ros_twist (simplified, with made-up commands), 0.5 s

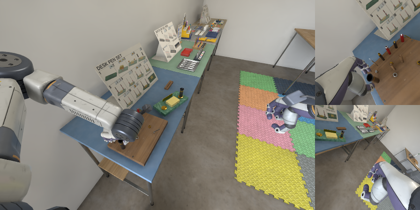R 470 -300 1012, 0 1 -100, 100 1 0, 11, tips 18 28 107, 18 66 108, 6 43 74, -10 40 66, -21 39 59. L 384 229 875, 0 0 -100, -42 -91 -1, 36, tips 15 -21 124, 24 -72 126, 6 -72 125, -10 -40 66, -22 -39 60. Head 12 44. Camera 131 17 1353, 71 15 -69, 21 -98 0

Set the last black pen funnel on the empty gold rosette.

right_twist: {linear: {x: 0.000, y: 0.000, z: 0.000}, angular: {x: 0.00, y: 0.00, z: 0.00}}
right_gripper: {position: 0.012}
right_thumb: {thumb_x: 0.000, thumb_y: 0.000, thumb_z: 0.000}
right_index: {index_x: 0.000, index_y: 0.000, index_z: 0.000}
right_middle: {middle_x: 0.000, middle_y: 0.000, middle_z: 0.000}
right_ring: {ring_x: 0.000, ring_y: 0.000, ring_z: 0.000}
right_little: {little_x: 0.000, little_y: 0.000, little_z: 0.000}
left_twist: {linear: {x: 0.000, y: 0.000, z: -0.050}, angular: {x: -0.02, y: 0.00, z: 0.00}}
left_gripper: {position: 0.037}
left_thumb: {thumb_x: 0.000, thumb_y: 0.000, thumb_z: 0.000}
left_index: {index_x: 0.000, index_y: 0.000, index_z: 0.000}
left_middle: {middle_x: 0.000, middle_y: 0.000, middle_z: 0.000}
left_ring: {ring_x: 0.000, ring_y: 0.000, ring_z: 0.000}
left_little: {little_x: 0.000, little_y: 0.000, little_z: 0.000}
head: {pan: 0.00, tilt: 0.00}
